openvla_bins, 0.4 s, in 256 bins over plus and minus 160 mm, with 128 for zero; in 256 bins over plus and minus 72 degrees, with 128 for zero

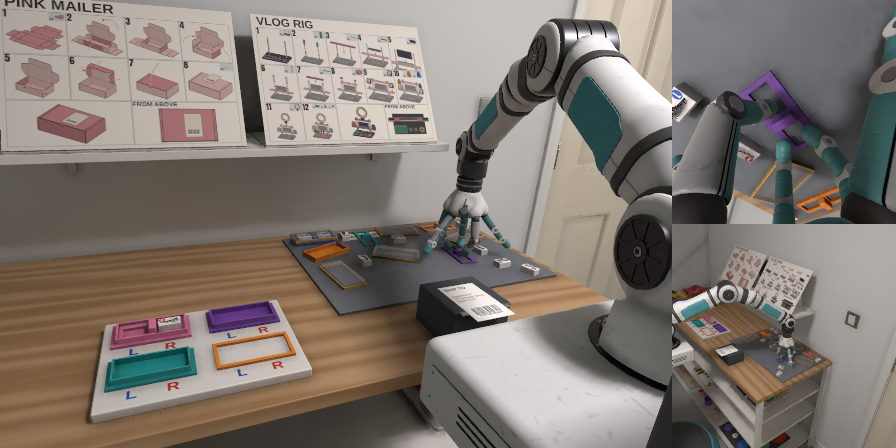R 311 57 1121, -5 94 34, -29 -34 90, 37, tips 0 -25 147, 113 -37 129, 16 22 147, -16 22 147, -111 -36 131. Base. Camera 453, 4 -94 -34

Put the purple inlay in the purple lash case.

128 131 129 128 128 128 33 128 134 128 128 128 128 125 123 128 131 124 128 128 128 128 128 128 128
